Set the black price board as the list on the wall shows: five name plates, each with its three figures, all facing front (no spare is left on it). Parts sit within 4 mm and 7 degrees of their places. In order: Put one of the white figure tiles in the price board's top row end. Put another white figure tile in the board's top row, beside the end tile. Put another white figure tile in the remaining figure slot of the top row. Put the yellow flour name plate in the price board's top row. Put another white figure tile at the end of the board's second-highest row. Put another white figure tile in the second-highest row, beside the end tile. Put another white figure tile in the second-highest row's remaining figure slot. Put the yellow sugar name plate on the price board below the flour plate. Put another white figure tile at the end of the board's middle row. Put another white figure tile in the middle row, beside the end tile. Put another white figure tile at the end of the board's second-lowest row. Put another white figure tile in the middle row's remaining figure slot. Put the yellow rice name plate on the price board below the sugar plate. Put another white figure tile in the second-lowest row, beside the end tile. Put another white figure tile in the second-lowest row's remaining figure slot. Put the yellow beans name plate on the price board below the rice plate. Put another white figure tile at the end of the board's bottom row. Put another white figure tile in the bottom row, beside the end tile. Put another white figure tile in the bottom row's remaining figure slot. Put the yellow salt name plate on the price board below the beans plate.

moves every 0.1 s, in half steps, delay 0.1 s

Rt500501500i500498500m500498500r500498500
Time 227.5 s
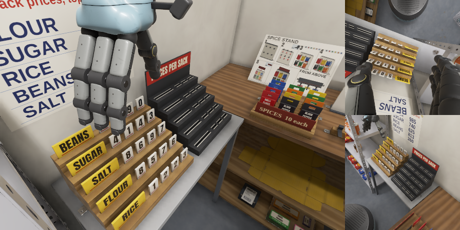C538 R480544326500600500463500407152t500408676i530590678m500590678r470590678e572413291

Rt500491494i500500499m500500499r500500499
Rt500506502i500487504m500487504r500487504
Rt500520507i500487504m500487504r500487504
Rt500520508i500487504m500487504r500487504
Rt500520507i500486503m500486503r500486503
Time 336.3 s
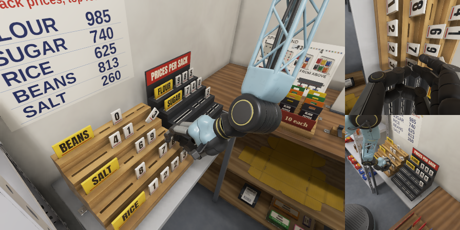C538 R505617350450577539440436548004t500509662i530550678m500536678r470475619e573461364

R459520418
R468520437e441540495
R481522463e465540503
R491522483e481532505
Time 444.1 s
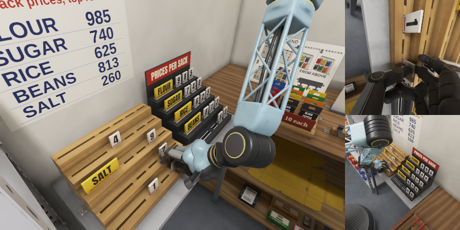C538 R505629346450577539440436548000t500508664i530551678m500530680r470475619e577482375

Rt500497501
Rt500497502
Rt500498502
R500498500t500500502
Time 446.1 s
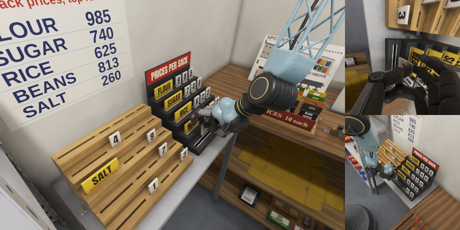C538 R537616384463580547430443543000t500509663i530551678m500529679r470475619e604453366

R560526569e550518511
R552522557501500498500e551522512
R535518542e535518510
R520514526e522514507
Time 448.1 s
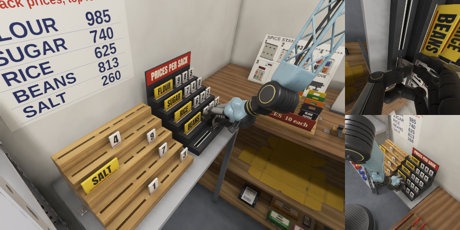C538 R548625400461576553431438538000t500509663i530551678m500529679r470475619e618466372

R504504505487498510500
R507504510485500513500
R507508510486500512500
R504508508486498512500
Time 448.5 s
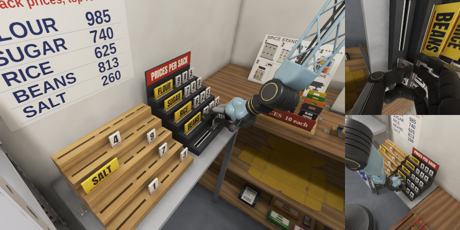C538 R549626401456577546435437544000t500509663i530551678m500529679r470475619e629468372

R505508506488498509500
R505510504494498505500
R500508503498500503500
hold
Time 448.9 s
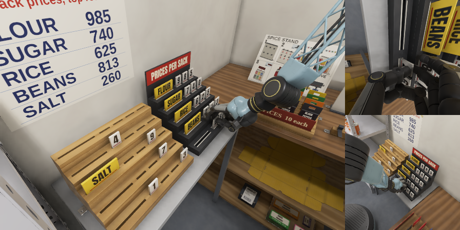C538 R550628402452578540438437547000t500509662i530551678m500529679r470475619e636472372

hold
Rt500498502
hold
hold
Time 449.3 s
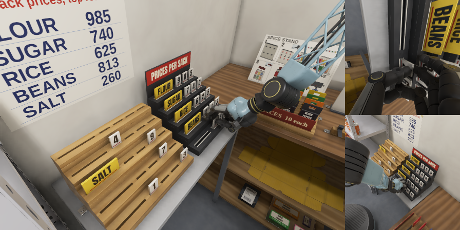C538 R550628403451578540439437547000t500508663i530551678m500529679r470475619e636472372

Rt500500501m500504500
Rt500502501
Rt500503500
Rt500503500m500504500
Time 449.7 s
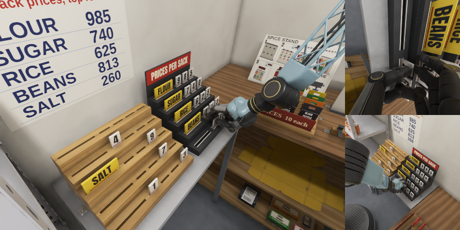C538 R550629403451578540439437547001t500509664i530551678m500533680r470475619e636472372

Rt500502499
Rt500501499m500503499
Rt500499499
Rm500501500
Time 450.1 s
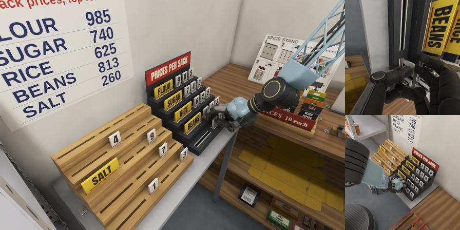C538 R550629403451578540439437547002t500510663i530551678m500536679r470475619e636472372

Rm500499501
Rm500499500
Rm500500499
hold
R500496500
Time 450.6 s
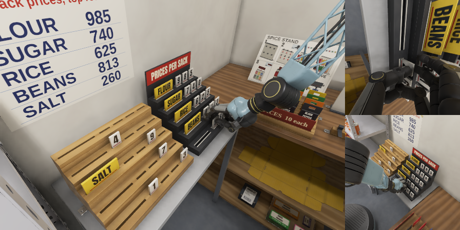C538 R550629403451578540439437547003t500509663i530551678m500536678r470475619e636472372

R500478500e507482490
R501456496
R499450482
R492458464
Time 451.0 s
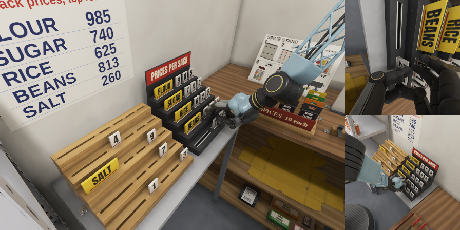C538 R550621401451577540439437547004t500509663i530551678m500536678r470475619e637465369

R466470446
R439478435
R420484431e418484508
R416486433
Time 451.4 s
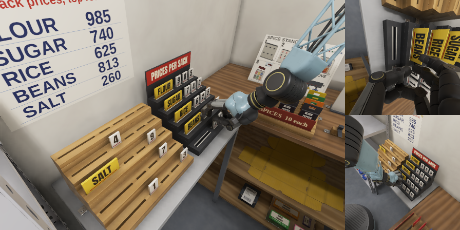C538 R538616388451578540439437547004t500509663i530551678m500536678r470475619e625460368

R418486437
R416488435
R416488435e413496499
R417486434499500502500e417498497
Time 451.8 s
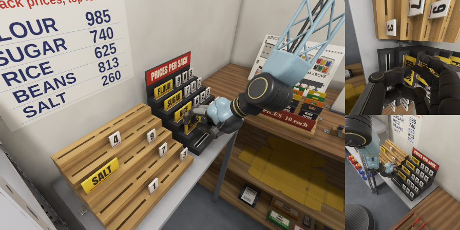C538 R521613375451577540439437547004t500509663i530551678m500536678r470475619e605458369

R419486435e413498491
R416486435e409496488
R416488435500498500500
R416486435
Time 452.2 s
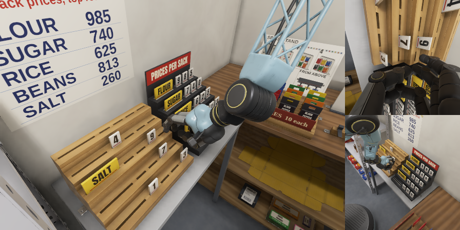C538 R503610361450577540439437547004t500509663i530551678m500536678r470475619e586457366

R419488435500500503500e416502478
R419486435e420504476
R419486435e420504473
R416486435
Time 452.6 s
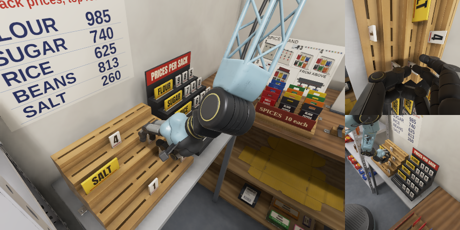C538 R483607345450577540440436547004t500509663i530551678m500536678r470475619e568457360

R414488434
R416486435e425500463
R419486435e431504462
R420488436499498502500
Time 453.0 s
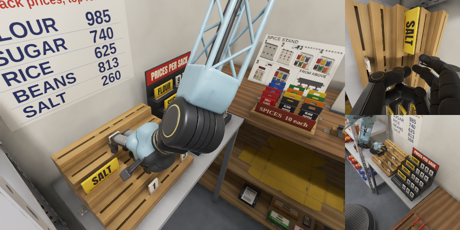C538 R466605332449577540440436547004t500509663i530551678m500536678r470475619e551458352

R429492445
R443498456
R465508473
R483516487
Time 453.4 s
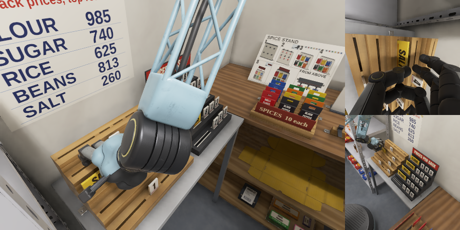C538 R455605324449577539440436547004t500509663i530551678m500536678r470475619e540459345

R496512495500500500500
R500504500
R500500500
hold
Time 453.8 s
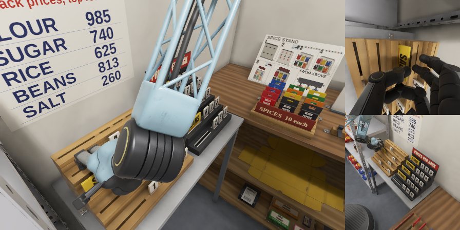C538 R455606323449577539440436547004t500509663i530551678m500536678r470475619e538461345

hold
R502510501
R502520501e496522512
R500524500e493526512
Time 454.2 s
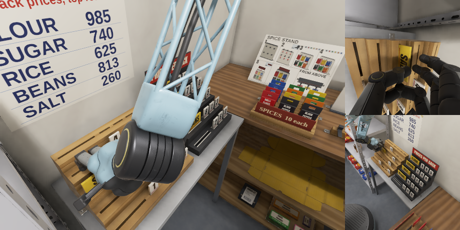C538 R455608323449577539440436547004t500509663i530551678m500536678r470475619e538463346

R500520500e493522510
R497516500
R495512504
R498508503
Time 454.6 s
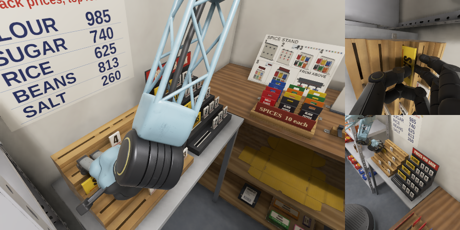C538 R454612324449577539440436547004t500509663i530551678m500536678r470475619e536467348

hold
hold
hold
Rm500496500
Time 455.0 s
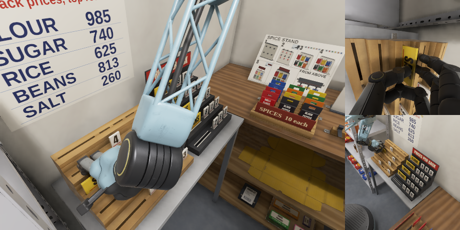C538 R454612324449577539440436547004t500509663i530551678m500536678r470475619e536467348

Rm500497501
hold
Rm500497501
Rm500496500
Rm500495500
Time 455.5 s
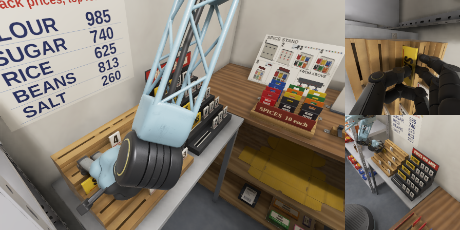C538 R454612324449577539440436547000t500509663i530551678m500533679r470475619e536467348

Rm500495500
Rt500499500m500495499
Rt500499501m500495499
Rt500498501
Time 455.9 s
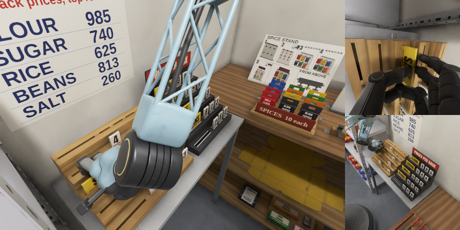C538 R454612324449577539440436547000t500509663i530551678m500530679r470475619e536467348

Rt500498502
hold
Rt500499502m500495499
Rt500500501
Rt500501500
Rt500502499
Rt500503498
hold
Rt500503497
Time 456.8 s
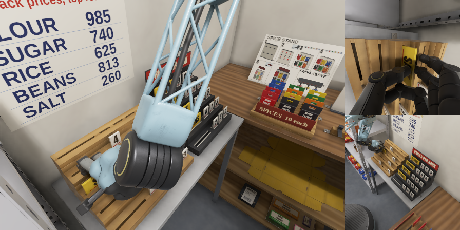C538 R454612324449577539440436547000t500509663i530551678m500529679r470475619e536467348

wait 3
R500484500
R500466500
R511446496
R525438497e537440488
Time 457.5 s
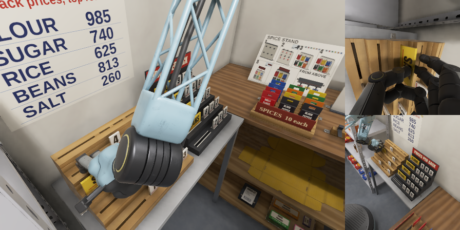C538 R454608324449577539440436547000t500509663i530551678m500529679r470475619e539461346

R550444513e556442500
R574458532e571448512
R586482549e576466526
R587504557e575488537
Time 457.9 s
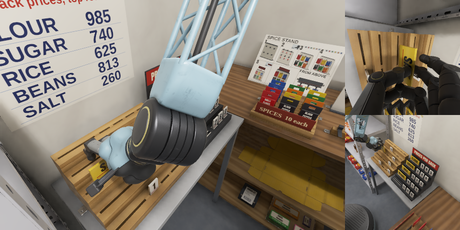C538 R469597329449576539440436547000t500509663i530551678m500529679r470475619e552450348

R585514563e574496539
R585516563501500498500e572500538
R586516561501500496500e574502535
R586518561501502496500
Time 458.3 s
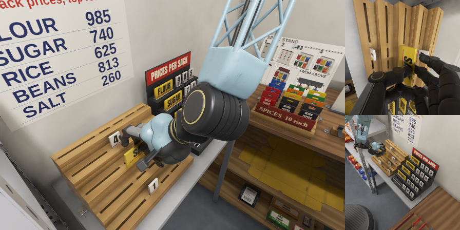C538 R485600340449577539439436547000t500509663i530551678m500529679r470475619e568450356

R586516561
R585514560502500497500e580500524
R586514561
R585516563501502496500
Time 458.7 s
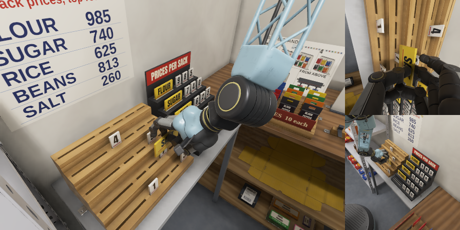C538 R505604355452578541438437546000t500509663i530551678m500529679r470475619e585450361

R586516561501502496500
R585516560e585504515
R586516561501500498500e592508515
R586518562e590508511
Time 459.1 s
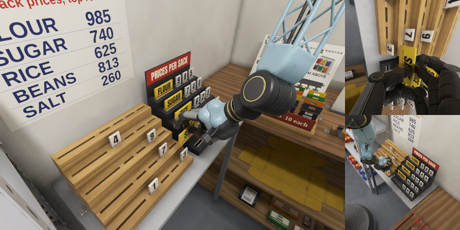C538 R521607367453578541437438547000t500509663i530551678m500529679r470475619e603451364

R581526562501500498500e584518512
R570536559e576532516
R542550547e545548524
R510556530e512558530
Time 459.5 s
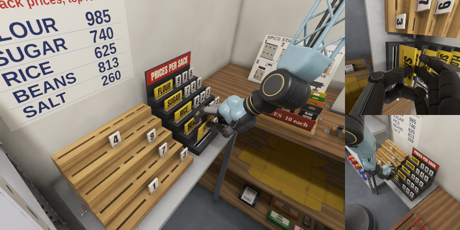C538 R538613379454578542436438546000t500509663i530551678m500529679r470475619e618457368

R492548514e492550527
R491532508e491536518
R495516504e493518510
Re498506503
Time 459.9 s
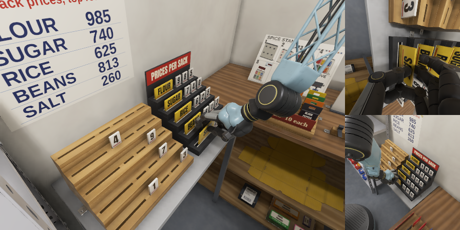C538 R537623383454578542436438546000t500509663i530551678m500529679r470475619e617465372

hold
hold
hold
R497504500502500501500
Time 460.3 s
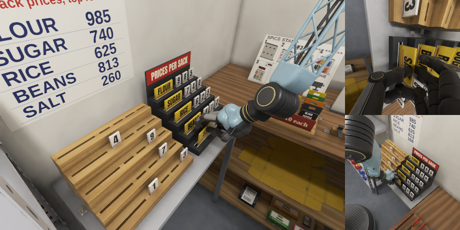C538 R537623383454578542436438546000t500509663i530551678m500529679r470475619e617465372

R496506502502500504500
R495508504502500504500
R495508504
R494510501
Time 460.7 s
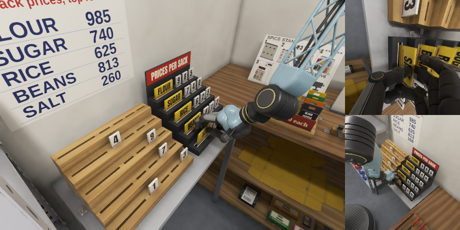C538 R536624383453577543438436545000t500509663i530551678m500529679r470475619e618469374

R496508499
R497506498
R496504495
R496504495
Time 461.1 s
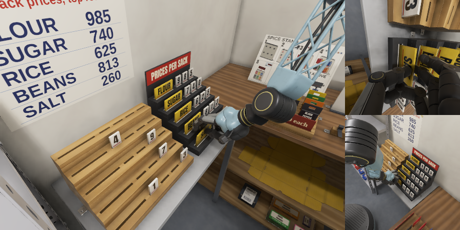C538 R535626383452577543438436545000t500509663i530551678m500529679r470475619e617470374

R498506499498500503500
R500508503495498504500
R502510504495498504500
R500510503496500505500
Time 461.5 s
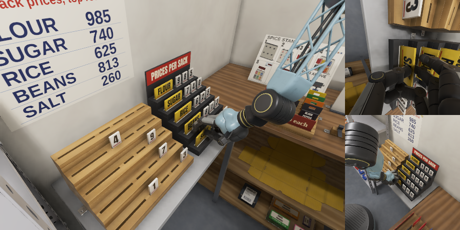C538 R535628383451577540438436546000t500509663i530551678m500529679r470475619e620473375

R502510501498500503500
R503506502498500503500
R500504500
hold
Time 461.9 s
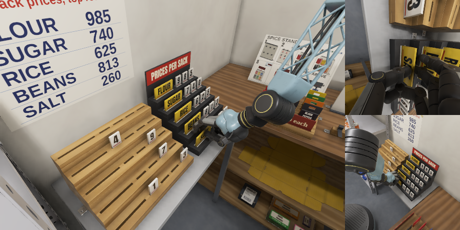C538 R535629383449577539440436548000t500509663i530551678m500529679r470475619e623475376

hold
hold
R500500500t500499501m500504500
Rt500498502
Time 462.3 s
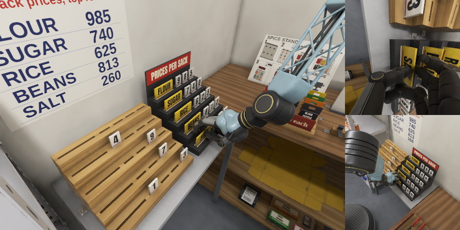C538 R535629383449577539440436548000t500509663i530551678m500530680r470475619e623475376

hold
Rt500498502m500504500
Rt500501500
Rt500501499m500503499
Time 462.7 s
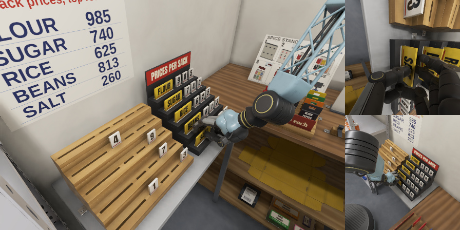C538 R535629383449577539440436548004t500508664i530551678m500536679r470475619e623475376

hold
Rt500501498
hold
hold
R500474500e503474490
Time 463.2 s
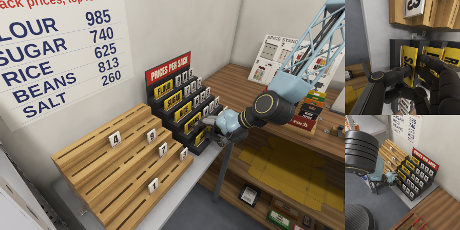C538 R535629383449577539440436548004t500509662i530551678m500536679r470475619e623475376

R500450500e506448479
R504438498e506434472
R508440499e512434469
R519442502e521438466
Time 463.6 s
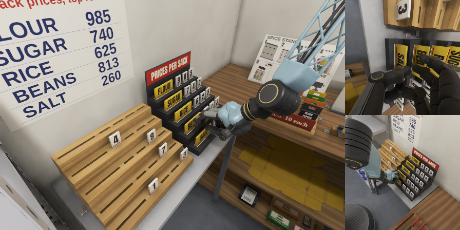C538 R536618383449577539440436548004t500509662i530551678m500536679r470475619e624463370

R527448501e528444466
R522468501e523466477
R507490500e513490493
Re503500500
